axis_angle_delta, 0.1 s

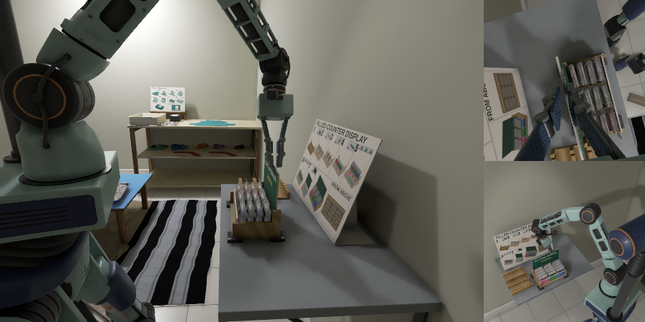R 511 36 210, -8 -30 -95, -96 28 -1, 12. Base. Camera 187 -548 400, 34 90 -28, 94 -35 3

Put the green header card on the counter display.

position: 0.0 0.0 3.1; rotation: -0.13 0.96 -0.24 0.1; gripper: 4.9
base: 0.0 0.0 0.0
